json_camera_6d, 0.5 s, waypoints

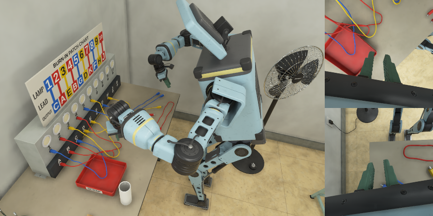R 43 -159 1572, 43 70 57, -7 66 -75, 22. L -186 133 1051, -10 57 82, 96 -15 22, 22. Base. Camera 1016, 5 -74 -67
{"right": {"position": [0.043, -0.159, 1.572], "rotation": [0.902, -0.277, -0.332, -0.074, 0.658, -0.749], "gripper": 0.022}, "left": {"position": [-0.186, 0.133, 1.051], "rotation": [-0.245, -0.810, 0.532, 0.965, -0.149, 0.217], "gripper": 0.022}, "base": [0.000, 0.000, 0.000]}

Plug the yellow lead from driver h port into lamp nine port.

{"right": {"position": [-0.083, -0.083, 1.493], "rotation": [0.879, -0.440, -0.182, 0.180, 0.661, -0.729], "gripper": 0.022}, "left": {"position": [-0.186, 0.132, 1.051], "rotation": [-0.247, -0.809, 0.533, 0.964, -0.150, 0.219], "gripper": 0.022}, "base": [0.000, 0.000, 0.000]}
